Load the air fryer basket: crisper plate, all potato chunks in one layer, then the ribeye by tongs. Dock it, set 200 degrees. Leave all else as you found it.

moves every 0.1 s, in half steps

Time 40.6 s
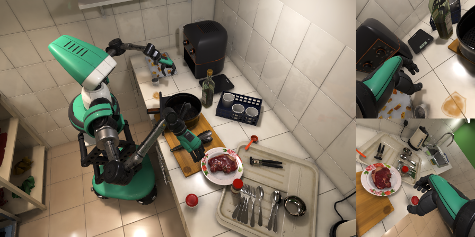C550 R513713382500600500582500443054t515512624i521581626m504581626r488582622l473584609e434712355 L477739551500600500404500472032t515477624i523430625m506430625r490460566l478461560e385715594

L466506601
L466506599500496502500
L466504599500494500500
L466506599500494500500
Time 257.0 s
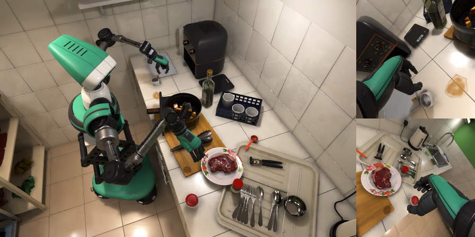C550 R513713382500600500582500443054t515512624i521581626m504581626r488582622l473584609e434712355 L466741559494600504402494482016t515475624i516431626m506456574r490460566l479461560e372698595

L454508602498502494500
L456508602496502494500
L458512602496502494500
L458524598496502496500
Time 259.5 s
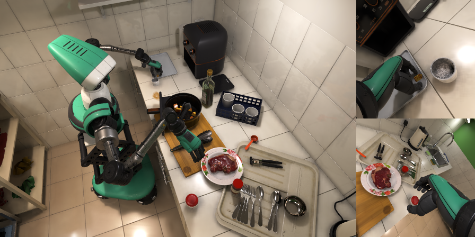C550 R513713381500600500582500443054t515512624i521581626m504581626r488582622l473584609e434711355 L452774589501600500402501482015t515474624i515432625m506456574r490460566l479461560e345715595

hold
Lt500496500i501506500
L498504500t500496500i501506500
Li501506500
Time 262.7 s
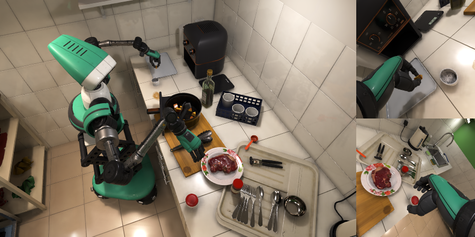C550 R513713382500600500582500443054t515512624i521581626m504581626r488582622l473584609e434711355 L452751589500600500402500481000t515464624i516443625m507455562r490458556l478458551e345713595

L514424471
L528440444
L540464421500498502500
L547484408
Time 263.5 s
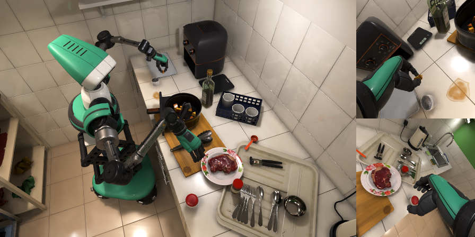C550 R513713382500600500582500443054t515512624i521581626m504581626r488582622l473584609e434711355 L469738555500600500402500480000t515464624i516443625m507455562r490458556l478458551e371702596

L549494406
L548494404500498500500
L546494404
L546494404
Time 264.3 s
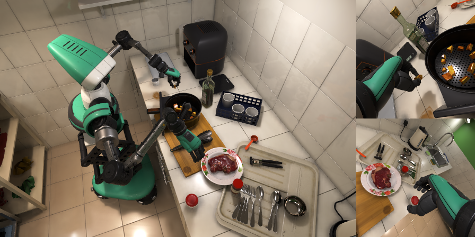C550 R513713382500600500582500443054t515512624i521581626m504581626r488582622l473584609e434711355 L490736515499600500402499478000t515464624i516443625m507455562r490458556l478458551e409692577

L546494404e568488420
L547494406e561486415
L547494406500498498500e555490411
L547494406e551494406
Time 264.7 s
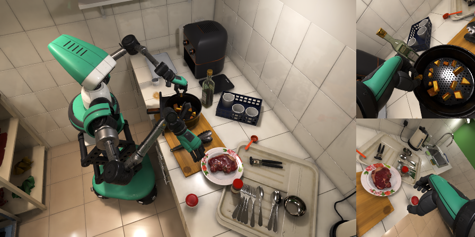C550 R513713382500600500582500443054t515512624i521581626m504581626r488582622l473584609e434711355 L501735494499600500403499477000t515464624i516443625m507455562r490458556l478458551e422690559

L545506408
L540528423
L531554441500498498500e529538441
L518576469e524558472
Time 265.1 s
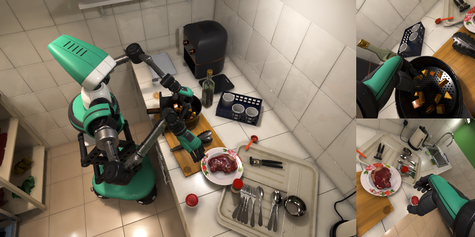C550 R513713381500600500582500443054t515512624i521581626m504581626r488582622l473584609e434712355 L508743479499600500403500476000t515464624i516443625m507455562r490458556l478458551e431694542

L505586490e516574501
L500584500e509572511
L498580502e507570507
L498566502e502552506
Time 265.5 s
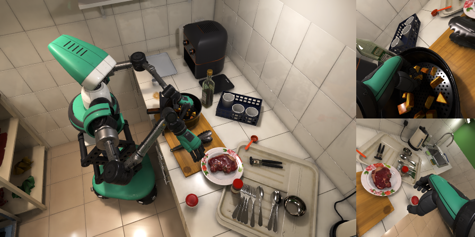C550 R513713382500600500582500443054t515512624i521581626m504581626r488582622l473584609e434712355 L509761479500600500403500476000t515464624i516443625m507455562r490458556l478458551e434709542

L500548500
L500526500
hold
hold
hold
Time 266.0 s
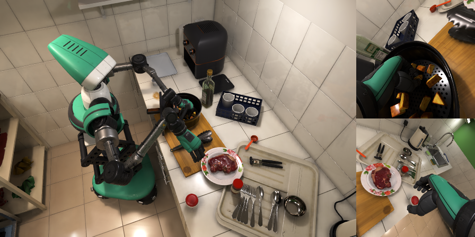C550 R513713382500600500582500443054t515512624i521581626m504581626r488582622l473584609e434711355 L509766479500600500403500476000t515464624i516443625m507455562r490458556l478458551e434713542

hold
Lt501492498i501507498r499499500
Lt500497499i500502499r500499500
Lt500501500i500499500r500501500
Li500499500r500501500
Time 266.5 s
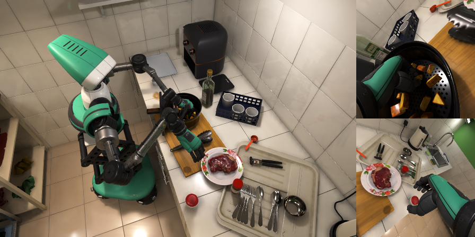C550 R513713382500600500582500443054t515512624i521581626m504581626r488582622l473584609e434711355 L509765479500600500403500476002t515465624i516441625m507455562r490458556l478458550e434713542

Lt500502500i500499500
Lt500502500i500498500
Lt500506500i499494500m500500502r500500501l500501501
Lr500501504l500501503
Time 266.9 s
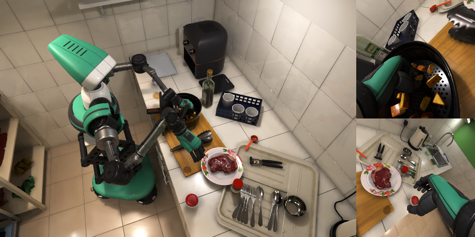C550 R513713382500600500582500443054t515512624i521581626m504581626r488582622l473584609e434711355 L509765479500600500403500476008t515469624i516437625m507455564r490458557l478459551e434713542

Li499495500m500501507l500501503
Lt500502500m500503506r500501507l501502506
Lm500501506l500501504
Lm499500505r500500504l500500503
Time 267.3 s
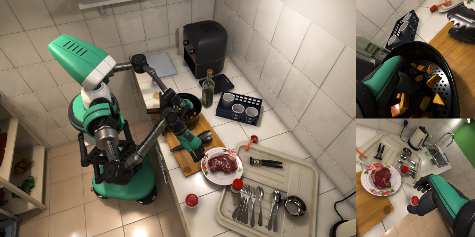C550 R513713382500600500582500443054t515512624i521581626m504581626r488582622l473584609e434711355 L509765479500600500403500476012t515472624i515434625m507457571r490460564l478461557e434713542

Lm499499504r500500502l500500502
Lr500500502
L500494500
L500478500l501500501
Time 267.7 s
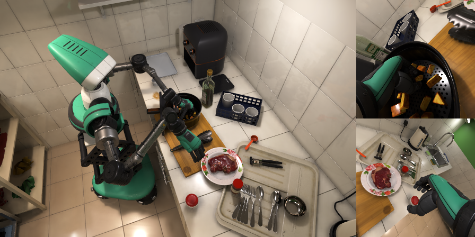C550 R513713382500600500582500443054t515512624i521581626m504581626r488582622l473584609e434711355 L509765479500600500403500476012t515472624i515433625m506457574r490460566l478461559e434713542

L500458500
L498436500
L498420500
L500408500e496456496
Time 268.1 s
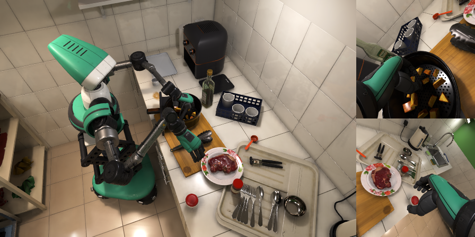C550 R513713382500600500582500443054t515512624i521581626m504581626r488582622l473584609e434711355 L509750479500600500403500476012t515472624i515433625m506457574r490460566l479461559e433708542

L500404500e497448488
L500408500e491442491
L500418500e491442487
L500436500
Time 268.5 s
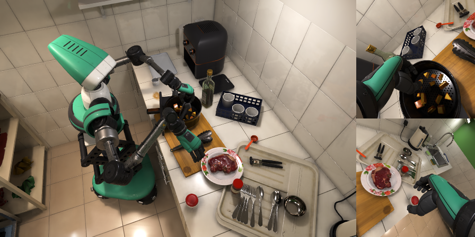C550 R513713382500600500582500443054t515512624i521581626m504581626r488582622l473584609e434711355 L509734479500600500403500476012t515472624i515433625m506457574r490460566l479461559e432696540

L500454500
L500478500
hold
hold
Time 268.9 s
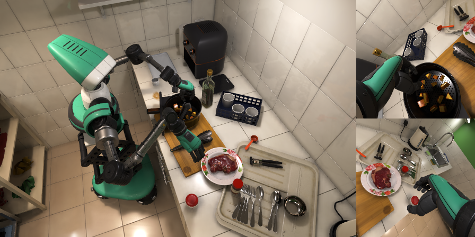C550 R513713382500600500582500443054t515512624i521581626m504581626r488582622l473584609e434711355 L509728479500600500403500476012t515472624i515433625m506457574r490460566l479461559e431693539

hold
hold
B500496496
B500489490
B500480483
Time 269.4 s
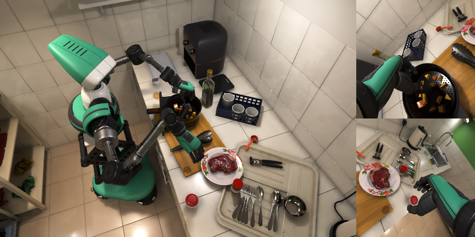C550 R512712379501600500581499441054t515512624i521581626m504581626r488582622l473584609e433711352 L509728476500600500403500477012t515472624i515433625m506457574r490460566l479461559e433693536

B500472476
B499465470
B499460465
B499455460
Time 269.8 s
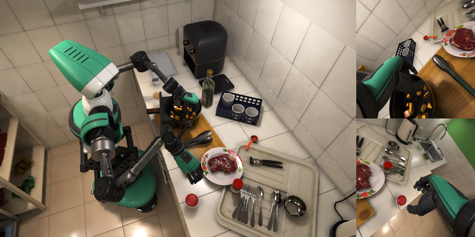C550 R509713353500600500576500435054t515512624i521581626m504581626r488582622l473584609e428711334 L515728450500600500401500486012t515472624i515433625m506457574r490460566l479461559e443693518

B498451457
B498448455
B498447453
B498447453
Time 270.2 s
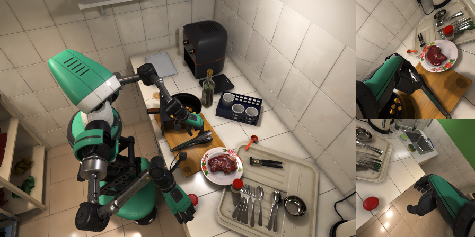C550 R501713321500600500568500427054t515512624i521581626m504581626r488582622l473584609e416711308 L518728417500600500400500497012t515472624i515433625m506457574r490460566l479461559e456693487

B498448455
B499451458
B499456461
B499461466
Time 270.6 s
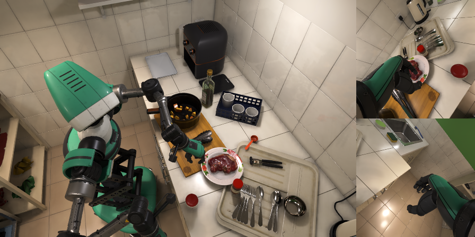C550 R486713281500600500557500418054t515512624i521581626m504581626r488582622l473584609e403711284 L516728373500600500401500511012t515472624i515433625m506457574r490460566l479461559e464693457

B499467471
B500475478
B500483485
L501498508 B500491492
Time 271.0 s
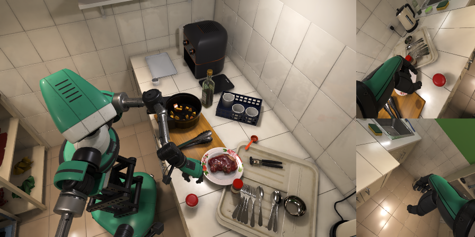C550 R477713263501600500551500414054t515512624i521581626m504581626r488582622l473584609e394711272 L513728353500600500402500518012t515472624i515433625m506457574r490460566l479461559e467693440

hold
hold
hold
hold
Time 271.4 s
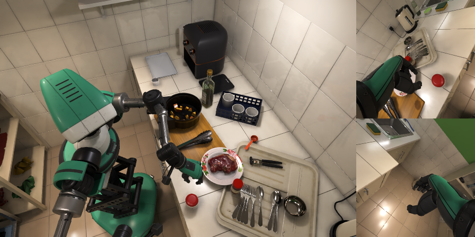C550 R476713263500600500551500414054t515512624i521581626m504581626r488582622l473584609e393711271 L513728353500600500402500519012t515472624i515433625m506457574r490460566l479461559e467693439

hold
hold
hold
hold
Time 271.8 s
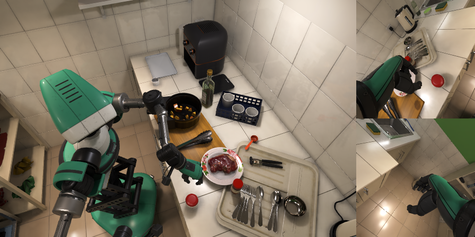C550 R476713262500600500551500414054t515512624i521581626m504581626r488582622l473584609e393711271 L513728352500600500402500519012t515472624i515433625m506457574r490460566l479461559e467693439

Lt500502501i500498501m500500502
Lt500511502i500488502m500500512r500500503l500501502
Lt500525502i500475502m499486535r499497528l502504514
Lt500531500i503469499m498455547r496471552l499488540
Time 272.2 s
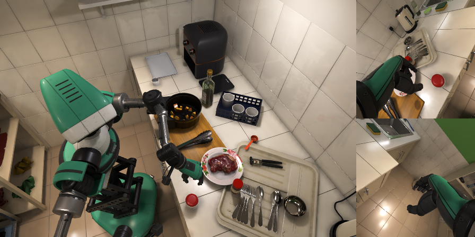C550 R476713262500600500551500414054t515512624i521581626m504581626r488582622l473584609e393711271 L513728353500600500402500519031t515484626i515419628m506456590r490461575l480463564e467693439

Lt500528497i503477497m498446535r496445549l493454545
Li502486497m499458514r497438524l491434525
Li502494498m500480501r501466504l495452503
Li503497499m500488500r501484498l499477493
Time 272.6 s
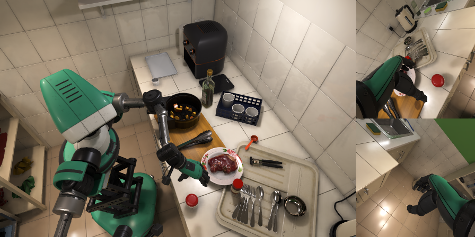C550 R476713263500600500551500414054t515512624i521581626m504581626r488582622l473584609e393711271 L513728353500600500402500519096t515511623i518396625m504401625r486399623l472403606e467693439

Ll500492496
Lr500496499
Li501497499
Rt500498501i500504501m500501500r500499499
Rt500490501i501511501m501508501r500485495l501494500
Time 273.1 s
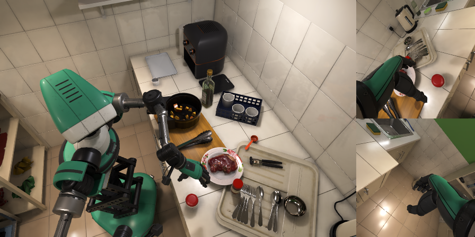C550 R476713262500600500551500414055t515512625i521583626m504582626r488581622l473584609e393711271 L513728353500600500402500519096t515512623i521397625m504394626r487394622l472395602e467693439

Rt500482500i502519500m501516501r501466478l504472494
Rt500480498i503518498m502521500r502463459l506458475
Rt500486497i502512497m502517498r502477453l505465456
Rt500493498r501493469l502485460
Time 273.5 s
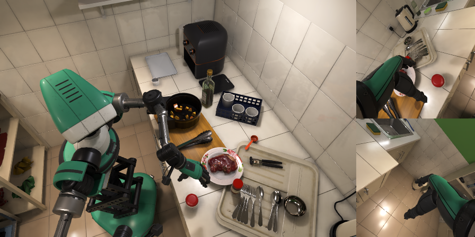C550 R476713262500600500551500414094t515492624i523602625m506601627r489543588l478546593e393711271 L513728353500600500402500519096t515512623i521396625m504394626r487394622l472395602e467693439

Rm500503499l501498480
hold
Rr500500499l501500498
hold
Rl500500498
hold
Rl500500499
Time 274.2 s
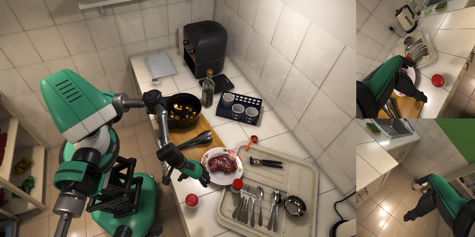C550 R476713262500600500551500414096t515488623i523602625m506606625r490540566l479539560e393711271 L513728353500600500402500519096t515512623i521396625m504394626r487394622l472395602e467693439

hold
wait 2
Rt500511501i500496500m500494500 L500498522502504502500t500491501i500505500m500506499r500505500l500504502e502492520
R500500504t500517501i500491500m500488500 L500498546506506506500t500485501i500511500m500511499r500511500l501508504e503488542
R508500521502498500500t500516501i500492499m500487500 L500496572511510509500t500486501i500510500m500512500r500511500l501508504e506492556
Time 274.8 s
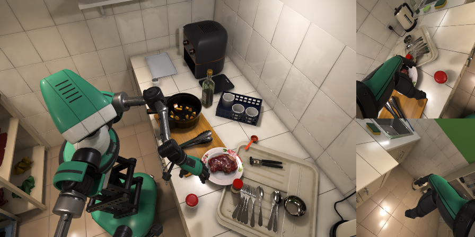C550 R476713262500600500551500414085t515498624i523597627m506600625r490540566l479539560e393711271 L513728357499600502402498521087t515503624i521403627m504400625r487399622l472400604e468692443

R517500543504498500500t500514500i500495498m500487500 L497494591513512511500t500495500i500506499m500506501r500511500e508500570
R527502564506496498500t500513500i500493499m500488500 L498494602515514513500t500498500m500506500r500504500l500506503e504500578
R535502582508496497500t500512500i500488500m500488500 L496494607515516513500t500497500m500501500r500504500l500503501e499500582
R537504591510494497500t500510500i500487500m500488500 L493496609513518515500t500488500i500504500m500502500l500503501e495504585
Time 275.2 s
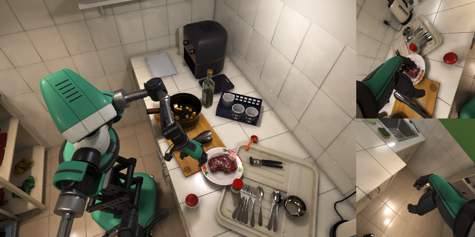C550 R482714278502600505553503415051t515516624i523583625m506582625r490540566l479539560e398709271 L511727381490599514406486531072t515495624i521409626m504408625r487409622l473408608e468692460

R538506597510494497500t500502500i500488500m500489500 L487498609511520515500t500499500i500499500e491510587
R538504601510494497500t500501500i500495500m500495500 L483496608509520515500t500492500i500504500m500505500e483508588
R536506601510496499500t500502500i500495500m500496500 L479498608507520515500t500506500i500500499m500502500l500501501
R532508602510496499500 L475498608503522516500i500501500
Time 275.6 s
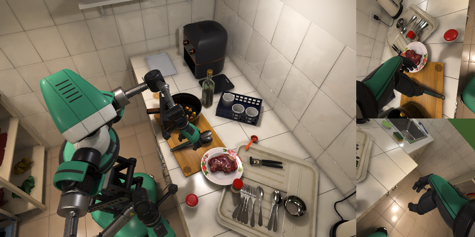C550 R490715299503599512556508418039t515519624i523574625m506573625r490540566l479539560e409705273 L507726404483596521414475543065t515492625i521412625m504411625r487410622l472408608e465694479

R530506602508498499500i500498500r500500499 L470498607501524514500i500499500l500501500
R526508604506498502500t501512498i500494499m500494498r500500497l501501498 L466500605499524512500l500499500
R524510604506498502500t500502500i500499500m500499500r501500500l500501499e565478529 L460500604497526512500
R522510605506500502500t500498501m500502501r500500501e561474533 L456502602493528513500e437524587
